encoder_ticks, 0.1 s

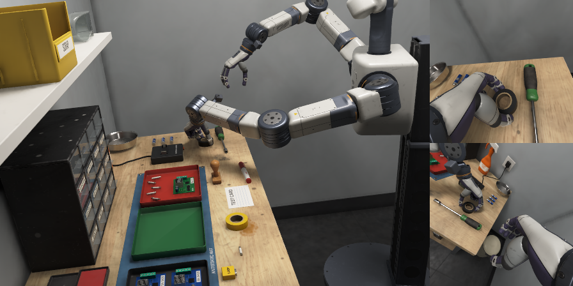R joints -41 141 49 102 102 -47 38, 588 -166 193, 0 0 -100, 95 31 0, 54, tips 15 12 124, 21 81 126, 4 81 125, -12 82 122, -27 84 109. L joints 77 16 -68 51 94 -63 -11, 699 25 19, -22 -22 -95, -72 70 0, 58, tips 15 -8 125, 24 -81 126, 6 -82 126, -10 -40 66, -21 -39 60. Torso joints 643. Base. Camera 296 1545 684, 21 -89 -40, -98 -19 -9
1578,3653,2602,3205,3214,1514,2481,54,15,12,124,21,81,126,4,81,125,-12,82,122,-27,84,109,2924,2232,1269,2630,3114,1330,1918,58,15,-8,125,24,-81,126,6,-82,126,-10,-40,66,-21,-39,60,643,0,0,2048

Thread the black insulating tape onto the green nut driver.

1578,3653,2602,3206,3214,1514,2481,54,15,12,124,21,82,126,4,81,125,-12,82,122,-27,85,109,2924,2232,1270,2630,3114,1330,1918,40,17,-33,121,23,-72,125,6,-70,123,-10,-40,63,-21,-39,57,643,0,0,2048
